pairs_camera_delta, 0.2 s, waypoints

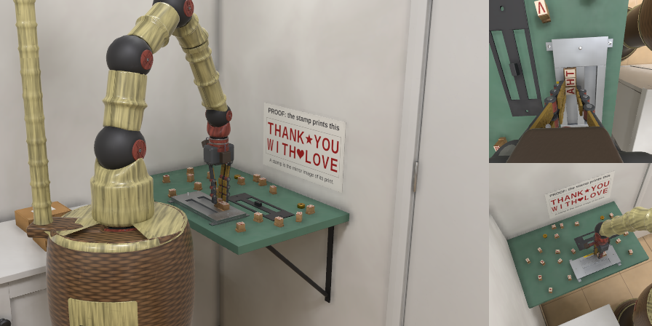R -85 112 2051, -1 96 27, -80 16 -58, 21. Camera 723, 1 -96 -28

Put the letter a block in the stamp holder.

position x=+0 y=+5 z=+0 rotation rx=+0.0 ry=+0.0 rz=-0.1 grip=-11
